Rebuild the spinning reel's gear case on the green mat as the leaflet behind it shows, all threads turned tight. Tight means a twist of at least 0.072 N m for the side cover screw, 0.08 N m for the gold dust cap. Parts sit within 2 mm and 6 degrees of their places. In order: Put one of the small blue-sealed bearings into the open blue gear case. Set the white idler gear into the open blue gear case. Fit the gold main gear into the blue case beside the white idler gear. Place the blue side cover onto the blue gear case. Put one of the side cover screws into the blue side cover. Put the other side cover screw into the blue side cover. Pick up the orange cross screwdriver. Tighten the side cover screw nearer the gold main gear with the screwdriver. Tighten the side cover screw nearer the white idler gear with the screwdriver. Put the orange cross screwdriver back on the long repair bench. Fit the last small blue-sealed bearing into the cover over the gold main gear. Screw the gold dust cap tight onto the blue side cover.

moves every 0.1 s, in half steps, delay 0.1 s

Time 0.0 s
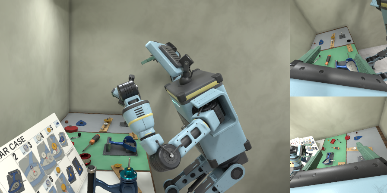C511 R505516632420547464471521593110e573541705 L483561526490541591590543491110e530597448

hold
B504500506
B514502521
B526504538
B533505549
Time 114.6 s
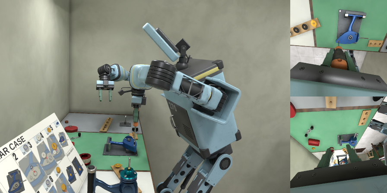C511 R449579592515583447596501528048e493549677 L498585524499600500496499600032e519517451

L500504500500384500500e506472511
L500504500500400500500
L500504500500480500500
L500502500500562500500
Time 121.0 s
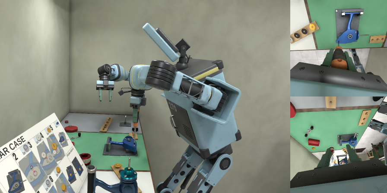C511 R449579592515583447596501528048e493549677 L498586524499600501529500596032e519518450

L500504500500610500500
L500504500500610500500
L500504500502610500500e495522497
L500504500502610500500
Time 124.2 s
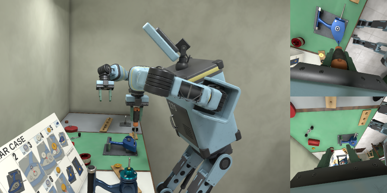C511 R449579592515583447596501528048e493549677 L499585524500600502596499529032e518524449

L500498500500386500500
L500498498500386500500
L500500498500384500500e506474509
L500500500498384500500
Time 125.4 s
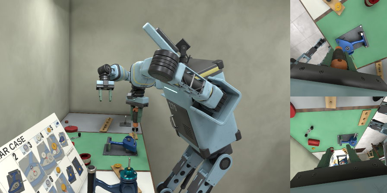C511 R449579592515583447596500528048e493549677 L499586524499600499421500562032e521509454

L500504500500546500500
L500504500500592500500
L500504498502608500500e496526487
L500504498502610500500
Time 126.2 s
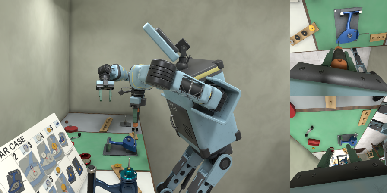C511 R449579592515583447596501528048e493549677 L499586524499600501534500594032e519517451

L500504500500610500500
L500504500500610500500e495522495
L500504500500610500500
L500504500500610500500
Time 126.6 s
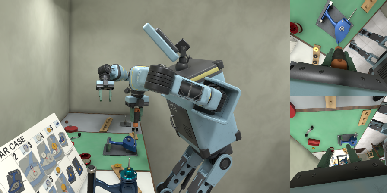C511 R449579592515583447596500528048e493549677 L499586524500600501592499539032e518522449

L500504500500610500500e495522497
L500504498502610500500
L500504498502610500500
L500504500500610500500e494520501
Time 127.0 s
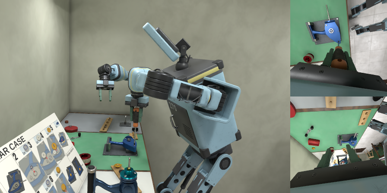C511 R449578592515583447596501528048e493549677 L499586524501600501591500459032e517527449

L500504500500610500500
L500504500500610500500e496514501
L500504500502610500500
L500504500502610500500
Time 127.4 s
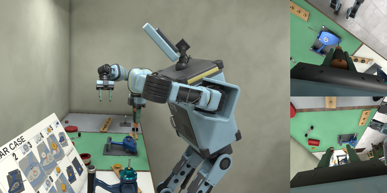C511 R449578592515583447596501528048e493549677 L499586524501600500542500409032e516530449

L500504500502608500500
L500504500500608500500e496516501
L500504500500610500500
L500504500502604500500
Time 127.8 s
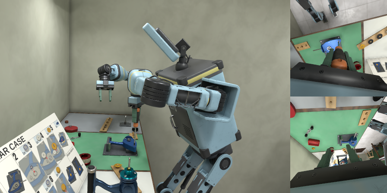C511 R449579592515583447596500528048e493549677 L499586524501600499453500412032e515534449

L500500500502564500500e500504500
L500494500500514500500
L500494500500456500500
L500496500500408500500
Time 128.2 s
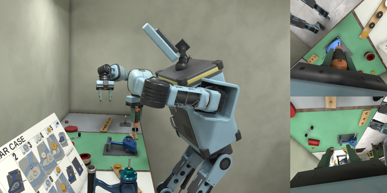C511 R449579592515583447596501528048e493549677 L499585524501600499428500430032e515534449

L498498500500388500500e504482499
L498500500500384500500
L500500500500384500500
L500500500500384498500e504486499
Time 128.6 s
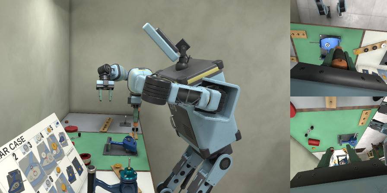C511 R449578592515583447596501528048e493549677 L499585524501600500505500400032e516531449

L500498500500386500500
L500498500500384500500e506480499
L500500500500384500500
L498498500498384500500e504476501
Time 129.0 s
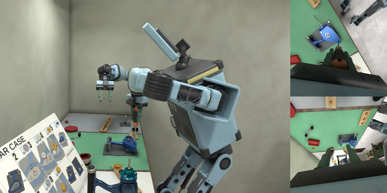C511 R449579592515583447596500528048e493549677 L499585524501600501580500440032e517528449

L500500500498384500500
L500500500500386500500
L500500500500384500500e507476503
L500498498500384500500
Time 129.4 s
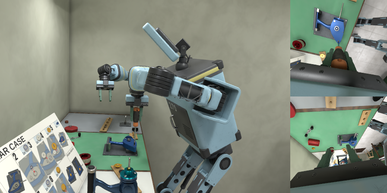C511 R449579592515583447596500528048e493549677 L499585524500600502597499524032e518524449

L500500500498384500500
L500500500498384500500e506470509
L500500500500384500500
L502500500500386500500
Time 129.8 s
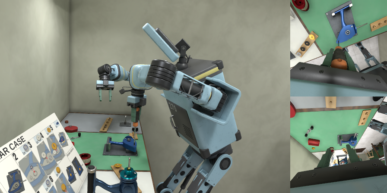C511 R449578592515583447596501528048e493549677 L498585524499600501543500590032e519518450

L502502500500384500500e506474511
L500502500498384500500
L500504500498384498500
L500506500500392500500e506472513
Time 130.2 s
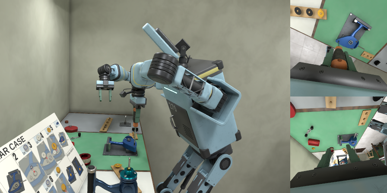C511 R449579592515583447596500528048e493549677 L499586524499600500458500591032e521512452

L502506500500432500500
hold
hold
hold
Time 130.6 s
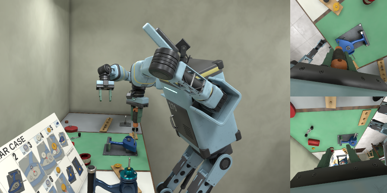C511 R449579592515583447596501528048e493549677 L499586524499600499425500566032e522508454

L500504498500546498500
L500504498500592498500
L500504498502608500500
L500504498502608500500e496526487
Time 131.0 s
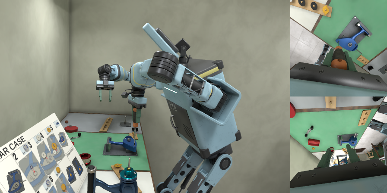C511 R449579592515583447596501528048e493549677 L499586524499600500459500591032e521511453

L500504500500610500500
L500504500500610500500
L500504500500610500500
L500504498500610500500e495524493
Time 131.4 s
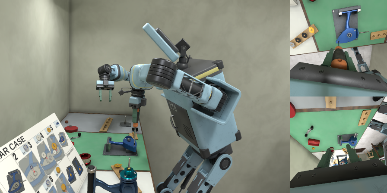C511 R449579592515583447596501528048e493549677 L499586524499600501530500596032e520516451

L500504498500610500500
L500504498500610500500
L498504500500610500500e493524497
L498504500500610500500
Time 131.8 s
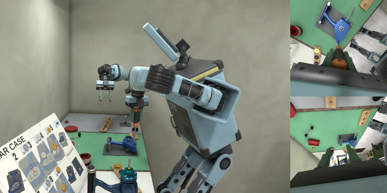C511 R449579592515583447596501528048e493549677 L499586524500600502590500544032e518522449

L500504500500612500500
L500504500500610500500e495518497
L500504500502610500500
L500504500502610500500
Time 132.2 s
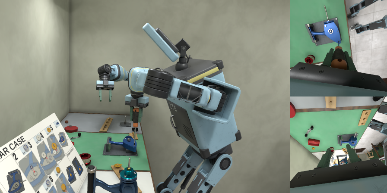C511 R449579592515583447596501528048e493549677 L499586524501600501593499464032e517526449

L500504500502610500500e496520499
L500504500502608500500
L500504500500610500500
L500504500500610500500e496520499
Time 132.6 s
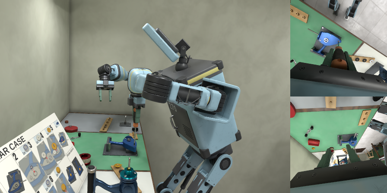C511 R449579592515583447596501528048e493549677 L499586524501600500537500407032e516530449

L500504500502610500500
L500506500502610500500e498512500
L500506500502608498500
L500504500502602498500
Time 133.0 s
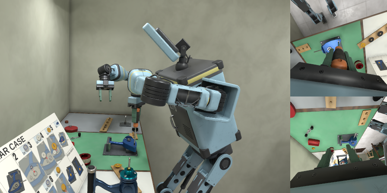C511 R449579592515583447596501528048e493549677 L499586524501600499449500414032e515533449

L500500500502566500500
L500496500502518500500
L500494500500460500500
L500496502500414500500e502484502
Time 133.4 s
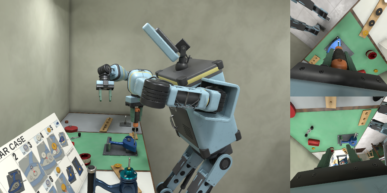C511 R449579592515583447596500528048e493549677 L499586524501600499424500435032e515535449

L500498502500396500500
L498498498500394500500
L500500498500392500500e506484497
L500500500500392500500
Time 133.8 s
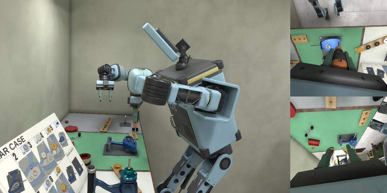C511 R449579592515583447596501528048e493549677 L499585524502600500492500400032e516532449

L500500502500392500500
L500500500500392498500e504482501
L498498498500394500500
L498498500498392500500
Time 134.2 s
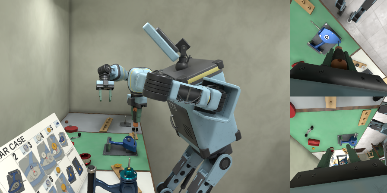C511 R449578592515583447596501528048e493549677 L499585524502600501568500426032e517528449

L500500500498392500500e504478501
L500500500500394500500
L500502500500394500500e506480501
L500504498500392500500
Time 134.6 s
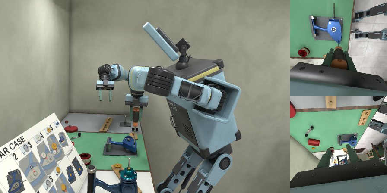C511 R449579592515583447596501528048e493548677 L499586524501600502600499499032e518524449

L500504500498392500500
L500506500498400500500e503478508
L500506500500438500500
hold
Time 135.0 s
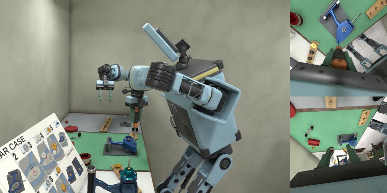C511 R449578592515583447596501528048e493549677 L498586524500600501577499563032e519520450

hold
hold
L502504500500548500500
L502502500500596500500
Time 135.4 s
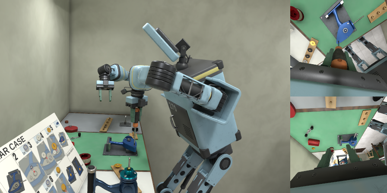C511 R449579592515583447596501528048e493549677 L499586524500600501574499567032e519519450

L502502500500612500500e495522495
L502502498500612500500
L502502498500612500500
L502502498500614498500e495520497
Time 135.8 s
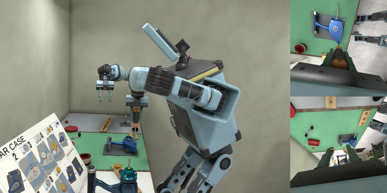C511 R449579592515583447596501528048e493549677 L499586524500600502600500491032e518523449

L500502498500614498500
L500502500500612498500
L502504500500610500500e494516503
L502504500500610500500
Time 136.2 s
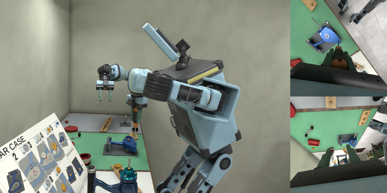C511 R449579592515583447596501528048e493549677 L499586524501600501566500425032e517528449

L500504500500612500500
L500500500500496500500e500500500
hold
hold
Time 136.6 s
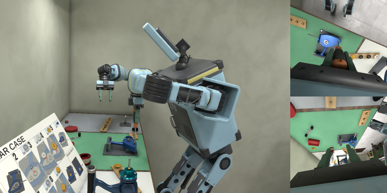C511 R449578592515583447596501528048e493549677 L499586524501600501529500404032e516530449

hold
hold
L496478501502492502500
L488458500507484503500
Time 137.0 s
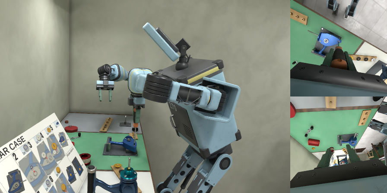C511 R449579592515583447596500528048e493549677 L499586524501600501533501406032e517529449

L473462499513464504500
L463486496519444505500
L457498496523436502500e519512470
L453498496526434499500e518512474
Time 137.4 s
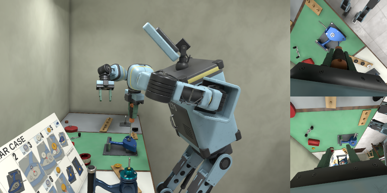C511 R449579592515583447596501528048e493549677 L492580524496599512561512422032e520528445

L453500496526434495500e518512474
R501498496 L455500496527434493500
R509496470 L455498496531436490500
R517498438 L457500496534438488500
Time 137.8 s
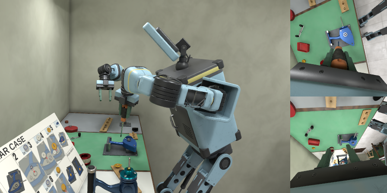C511 R449578591515583447596501528048e493548677 L482580523490595529592520465032e523531440

R524492408 L459500497538444485500
R531490391 L459500499540450483500
R534490382 L465498500540456485500
R534490380 L474498501536466487500
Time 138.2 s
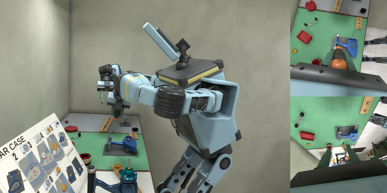C511 R456577570515584447596501528048e484549668 L473580523485585550599511511032e527539434

R536488380 L480498500529476491500
R534490382e452488411 L486498500519484493500
R532494385e457486408 L492498501509490496500e505502495
R532500393500500498500
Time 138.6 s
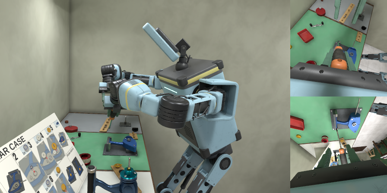C511 R463575544515584447596501528048e472548649 L469579523481575563596500529032e530546431

R524518417
R517540444
R510540466
R507532481
